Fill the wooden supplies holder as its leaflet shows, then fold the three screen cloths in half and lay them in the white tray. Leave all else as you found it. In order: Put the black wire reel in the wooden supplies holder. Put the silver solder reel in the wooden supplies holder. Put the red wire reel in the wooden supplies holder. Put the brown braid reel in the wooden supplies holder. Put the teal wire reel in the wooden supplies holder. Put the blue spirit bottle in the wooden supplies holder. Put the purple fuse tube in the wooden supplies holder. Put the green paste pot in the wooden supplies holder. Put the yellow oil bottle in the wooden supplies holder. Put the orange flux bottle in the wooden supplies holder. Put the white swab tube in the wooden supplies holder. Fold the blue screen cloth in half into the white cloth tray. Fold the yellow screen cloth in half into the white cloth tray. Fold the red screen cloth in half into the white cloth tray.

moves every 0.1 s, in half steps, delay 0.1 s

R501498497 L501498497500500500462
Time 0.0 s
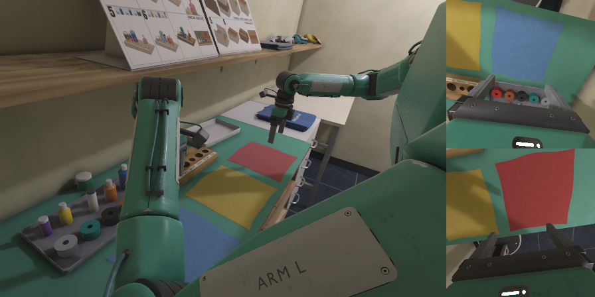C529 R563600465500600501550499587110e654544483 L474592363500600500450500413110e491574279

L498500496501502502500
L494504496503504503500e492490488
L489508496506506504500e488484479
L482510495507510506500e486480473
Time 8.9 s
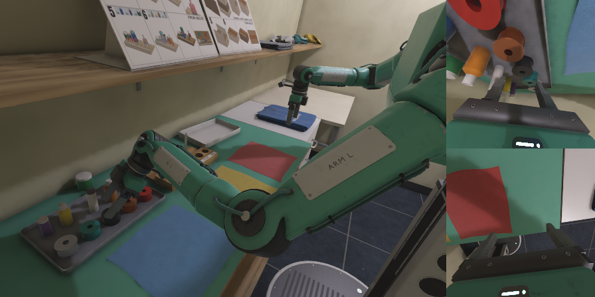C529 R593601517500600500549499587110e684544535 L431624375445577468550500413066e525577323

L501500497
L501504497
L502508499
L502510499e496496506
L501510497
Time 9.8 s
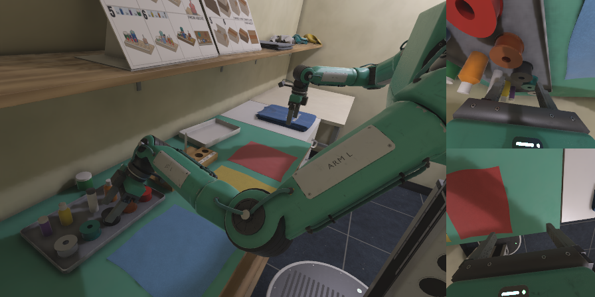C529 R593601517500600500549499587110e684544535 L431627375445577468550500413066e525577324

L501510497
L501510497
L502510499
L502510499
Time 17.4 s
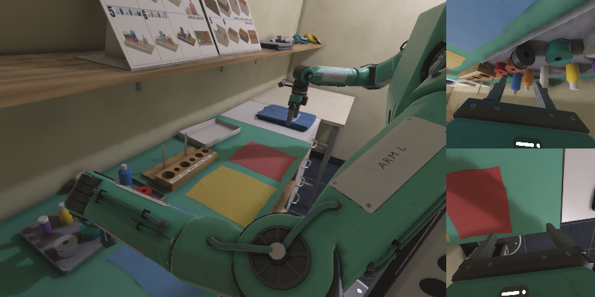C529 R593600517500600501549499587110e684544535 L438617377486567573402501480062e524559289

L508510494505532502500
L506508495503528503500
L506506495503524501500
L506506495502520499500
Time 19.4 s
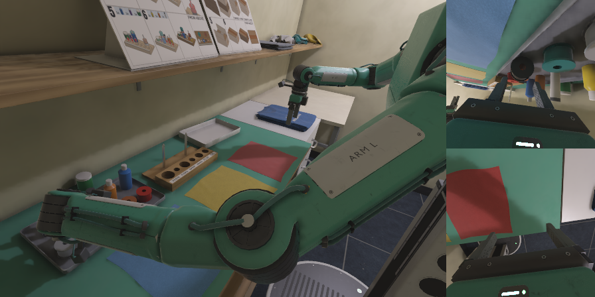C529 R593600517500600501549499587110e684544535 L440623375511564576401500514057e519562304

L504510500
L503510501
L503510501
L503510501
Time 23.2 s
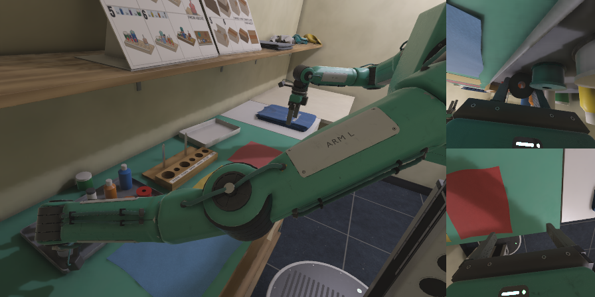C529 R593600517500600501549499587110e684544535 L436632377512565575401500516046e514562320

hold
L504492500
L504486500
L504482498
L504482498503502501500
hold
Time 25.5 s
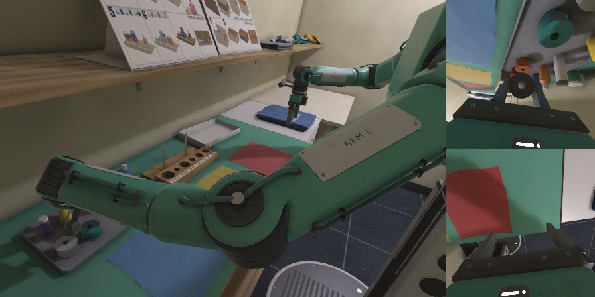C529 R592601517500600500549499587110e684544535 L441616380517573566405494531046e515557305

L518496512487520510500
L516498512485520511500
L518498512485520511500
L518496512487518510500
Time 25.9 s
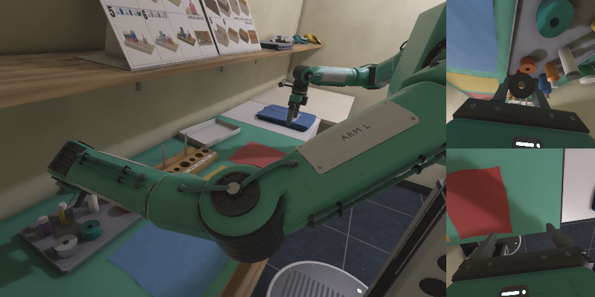C529 R593600517500600501549499587110e684544535 L444616383520581556411492545046e514555306

L518496512487518510500
L517498510487520510500
L517496510485520511500
L517496510484520509500
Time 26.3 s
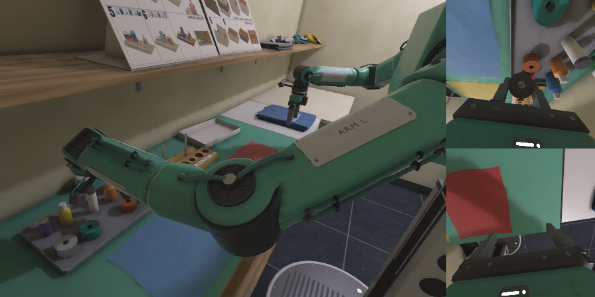C529 R593600517500600501549499587110e684544535 L448616385521587545419490557046e512553307

L516496511486518508500e489486514
L516498512487520510500
L516496511487520510500
L517496510487520510500
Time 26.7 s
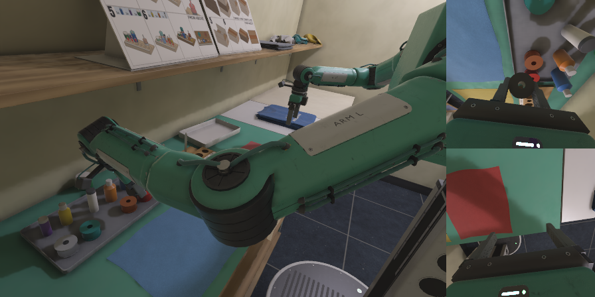C529 R593601517500600500549499587110e684544535 L451615388520592533428491569046e511551309

L516494511487518510500
L516496512485520511500
L516496512485520511500
L516496511487520510500
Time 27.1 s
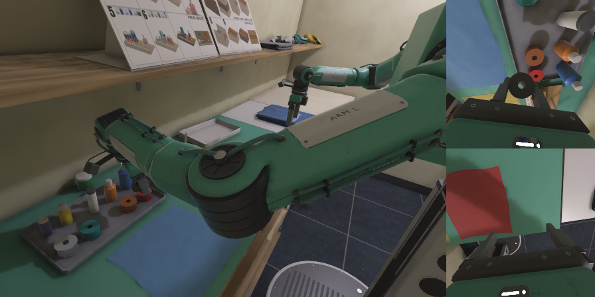C529 R593600517500600501549499587110e684544535 L454615390517596522438493578046e509550311

L516494511487518510500
L516496511487518510500
L514496511487520510500
L511494515490520511500
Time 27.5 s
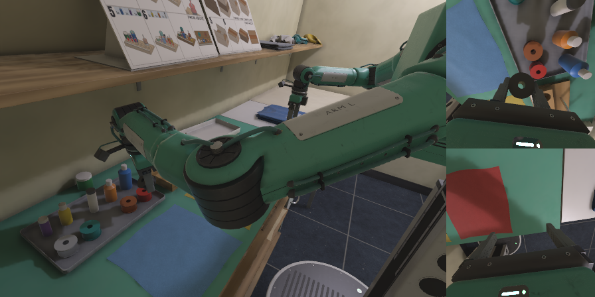C529 R593600517500600501549499587110e684544535 L457615392511599509451497587046e508548314

L509492520492520512500
L508492523496518515500
L505492526498518516500
L504490529501520517500
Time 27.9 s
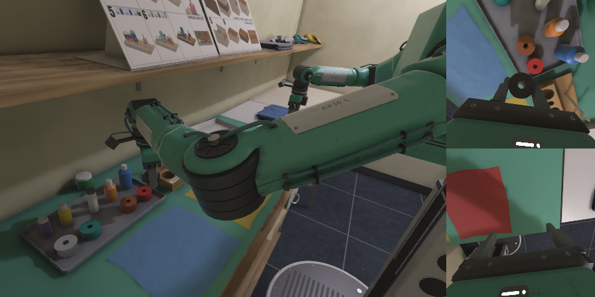C529 R593601517500600500549499587110e684544535 L458614397502600503464497593046e507547316

L502490530501520517500
L502490530501520517500
L502490530501518517500
L505490531502520519500
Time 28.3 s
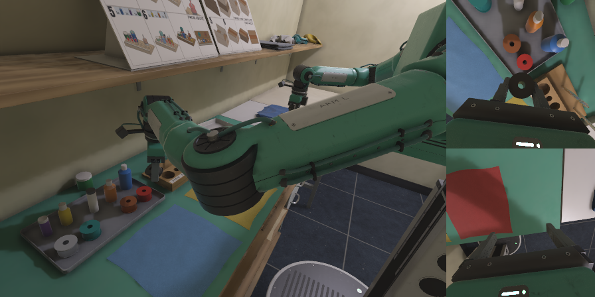C529 R593600517500600500549499587110e684544535 L459612403490599504478493597046e507547318

L504490529502520519500
L504488529501520517500
L502488530501518517500
L503490531501518517500
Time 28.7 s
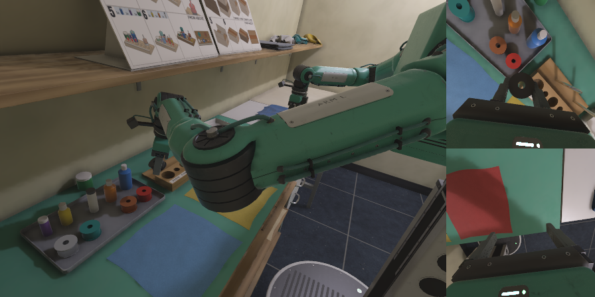C529 R593600517500600500549499587110e684544535 L459610409480598507491491599046e506547319

L505490531499520518500
L505488531501520517500e496494515
L502488530501520517500e496494515
L502490530501520517500e497496512
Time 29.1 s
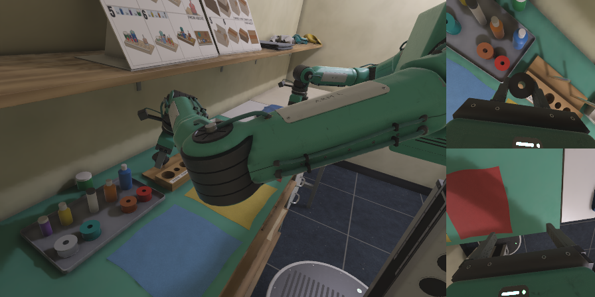C529 R593600517500600500549499587110e684544535 L460609416469594511506491599046e506546321

L505490531501520517500
L505488531501518517500
L505488531501518517500
L505488531501520517500
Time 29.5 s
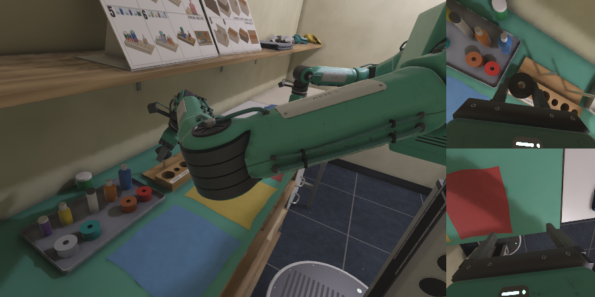C529 R593601517500600500549499587110e684544535 L460606423458589517522492597046e505546324

L505490531501520517500
L503488531502520519500
L505488531502518519500
L506488528500518515500
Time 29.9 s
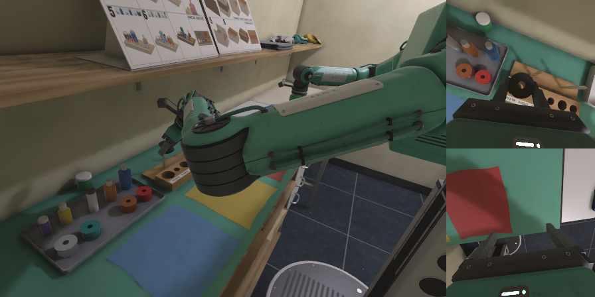C529 R593601517500600500549499587110e684544535 L461605430450583524537495593046e505546326

L504490524501516513500
L502492519500512511500
L502494514500510511500
L503494512501508508500
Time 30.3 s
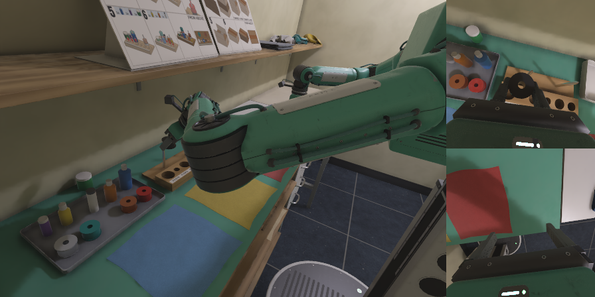C529 R593601517500600500549499587110e684544535 L462603435446579530547499589046e505546327

L503494507500506504500
L503496503501502502500
hold
hold
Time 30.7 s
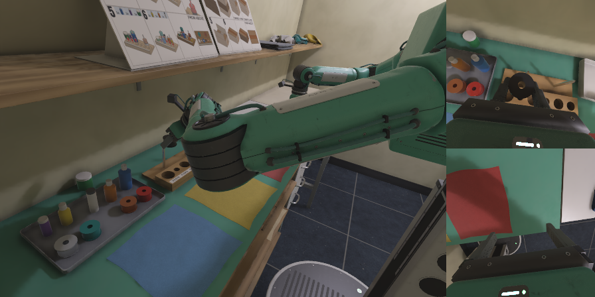C529 R593601517500600500549499587110e684544535 L462603437444577532549500587046e505546328

hold
hold
hold
L498498496
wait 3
L497498503
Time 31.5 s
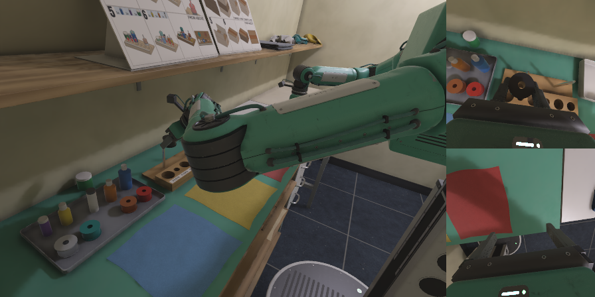C529 R593601517500600500549499587110e684544535 L462603437444577532549500587046e505546328

L492498512
L487500521500502500500
L484500527
L480502529
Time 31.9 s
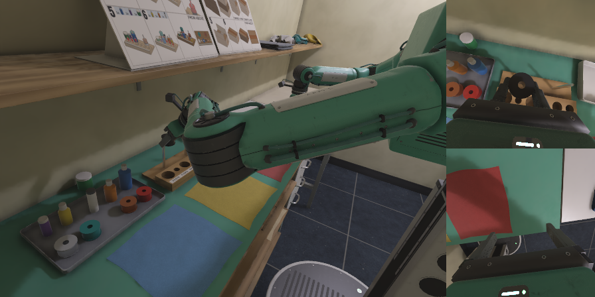C529 R593601517500600500549499587110e684544535 L460603440444577532550500587046e505546331

L479502527
L481504517
L485502511501500502500
L493500503
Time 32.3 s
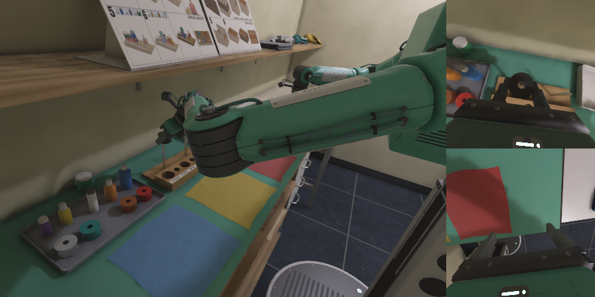C529 R593601517500600500549499587110e684544535 L456604445445577532550500587046e505546337

hold
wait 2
L501500497
L501502497
L501502497
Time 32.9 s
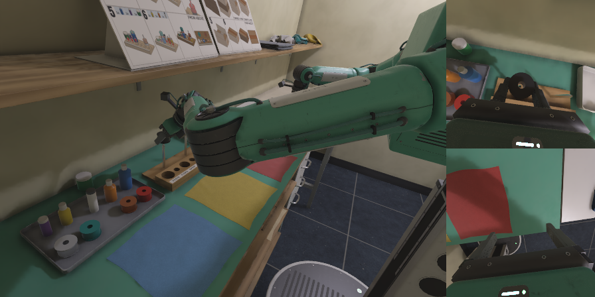C529 R593601517500600500549499587110e684544535 L455604446444576532550500587046e505547338

L501502497
L501504497
L501508497
L501508497
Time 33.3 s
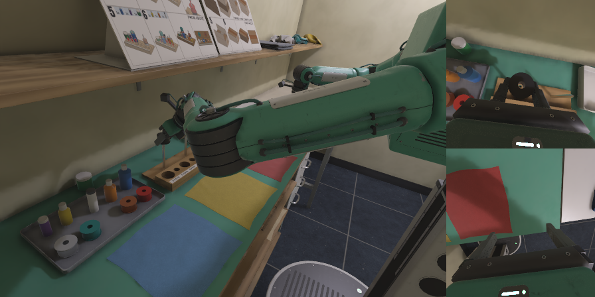C529 R593601517500600500549499587110e684544535 L455605446444576532550500587046e505547338

L501508497
L501508497
L501510497
L501510497
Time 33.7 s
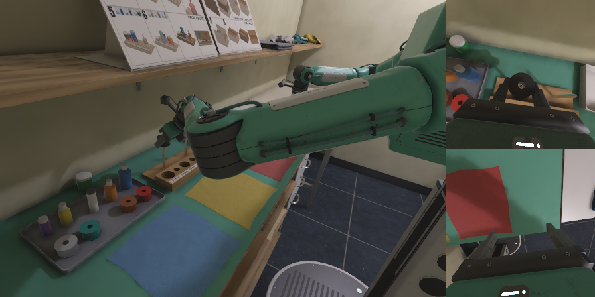C529 R593601517500600500549499587110e684544535 L455608446444576532550500587046e505548339

L501510497
L501510497
L503510497
L503510497
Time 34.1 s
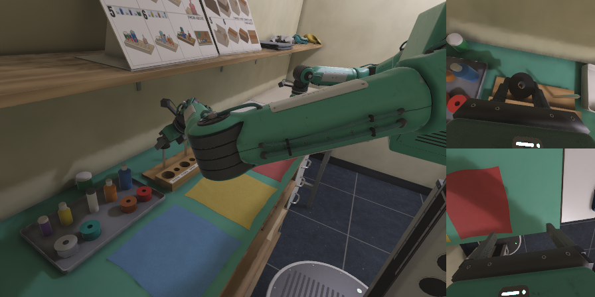C529 R593601517500600500549499587110e684544535 L454610446444576532550500587046e506549339

L502510495
L502510495
L502510495
L503510497
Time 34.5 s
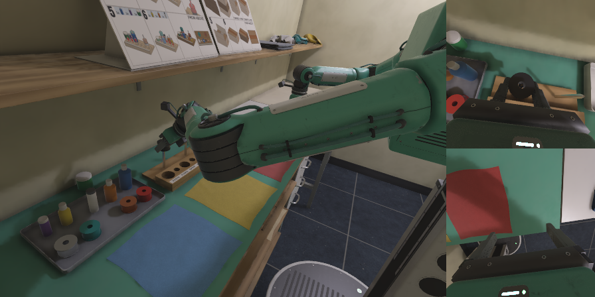C529 R593601517500600500549499587110e684544535 L455613446444576532550500587046e506550339

L503510497
L503510497
L503510497
L503510497
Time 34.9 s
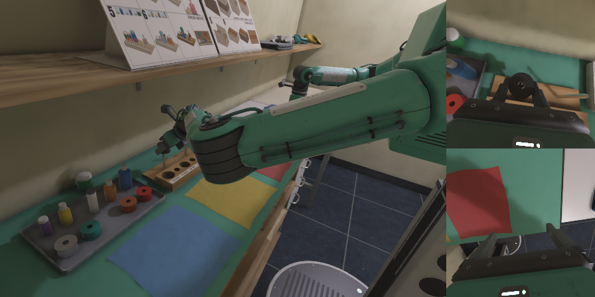C529 R593601517500600500549499587110e684544535 L455615446444576532550500587046e507551340

L503510497
L503510497
L503510497
L503510497
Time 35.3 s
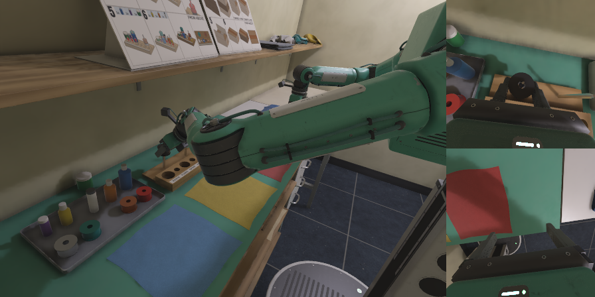C529 R593601517500600500549499587110e684544535 L455618446444576532550500587046e508553340

L503510497
L503510497
L503510497
L503510497499500498500
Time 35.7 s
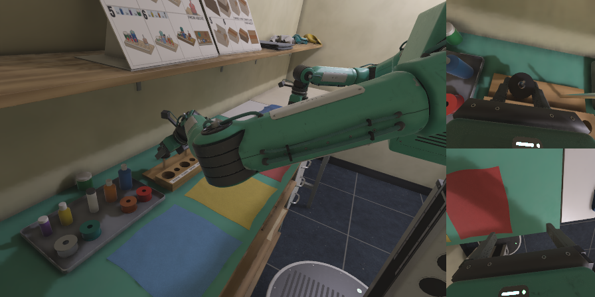C529 R593601517500600500549499587110e684544535 L455620446444576532550500587046e508554341

L502510495
L503510497
L503510497
L503510497
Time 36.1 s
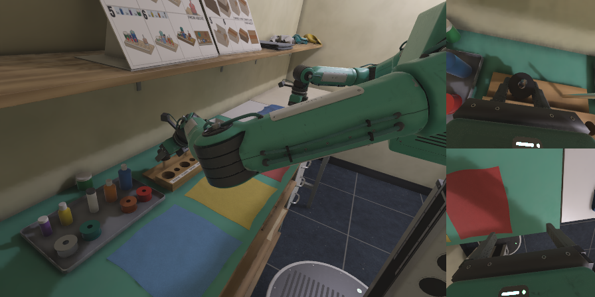C529 R593601517500600500549499587110e684544535 L455623446444577532550500587046e509555341

L503510497
L503510497
L503510497
L503512497
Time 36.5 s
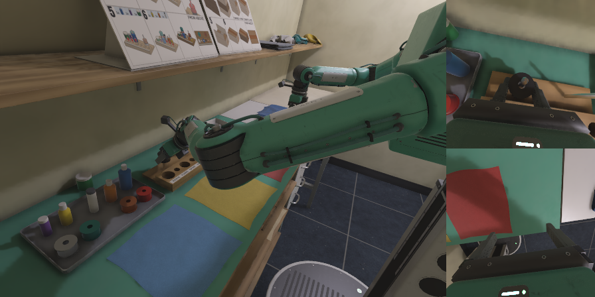C529 R593601517500600500549499587110e684544535 L455625446444577532550500587046e509556342

L503512497
L503510497
L503510497
L503510497
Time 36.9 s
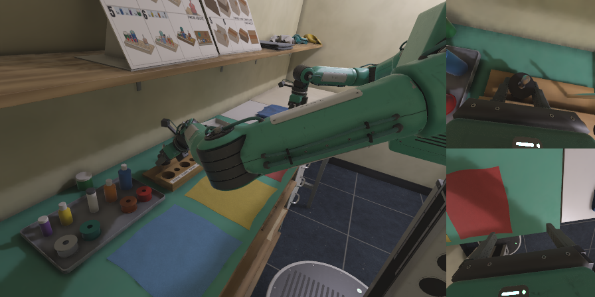C529 R593601517500600500549499587110e684544535 L455628446444577532550500587046e510557343

L503510497
L503508497
L503506497
L503504497
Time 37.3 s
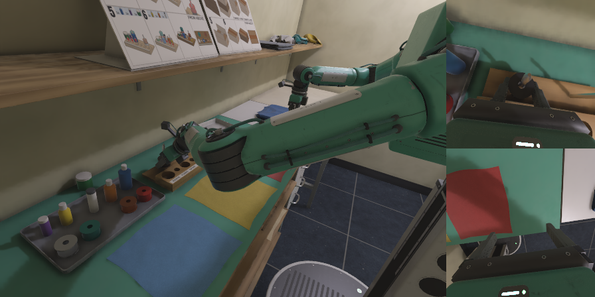C529 R593601517500600500549499587110e684544535 L455630446444577532550500587046e511558343

L503504497
L503504497
hold
hold
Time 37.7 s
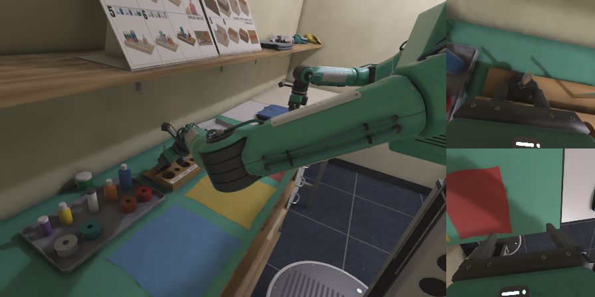C529 R593601517500600500549499587110e684544535 L455631446444577532550500587046e511559344

hold
L501498497500500500517
hold
hold
L501498497
